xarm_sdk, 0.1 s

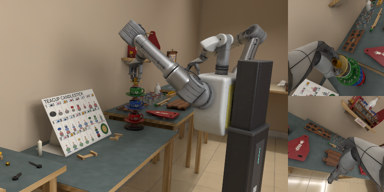R 503 -487 331, 0 0 -100, 100 0 0, 104, tips 9 -10 133, 25 112 135, 7 113 135, -11 113 131. L 646 -35 324, -1 -1 -100, -96 28 0, 33, tips 15 -26 134, 26 -75 135, 7 -75 135, -11 -44 69. Base. Camera -585 1363 570, 63 -76 -19, -76 -65 5
right.set_servo_cartesian([502.5, -486.9, 330.7, -179.9, -0.1, 90.0])
right.set_gripper_position(850)
right.move_thumb(8.8, -10.0, 133.1)
right.move_index(24.9, 112.3, 134.9)
right.move_middle(6.5, 112.7, 135.3)
right.move_ring(-11.4, 113.1, 131.3)
left.set_servo_cartesian([645.9, -34.6, 324.4, 179.7, -0.7, -106.4])
left.set_gripper_position(272)
left.move_thumb(14.5, -25.9, 133.9)
left.move_index(26.1, -75.2, 135.4)
left.move_middle(6.8, -75.4, 135.0)
left.move_ring(-10.6, -44.2, 69.2)
base.move(0.0, 0.0, 0.0)

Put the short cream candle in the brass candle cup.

right.set_servo_cartesian([502.5, -487.1, 330.6, -179.9, -0.2, 90.0])
left.set_servo_cartesian([645.9, -33.1, 324.5, 179.7, -0.7, -106.3])
left.set_gripper_position(275)
left.move_thumb(14.3, -25.6, 134.0)
left.move_index(26.1, -75.5, 135.3)
left.move_middle(6.6, -75.9, 135.3)
left.move_ring(-10.6, -43.4, 70.2)
base.move(0.0, 0.1, 0.0)
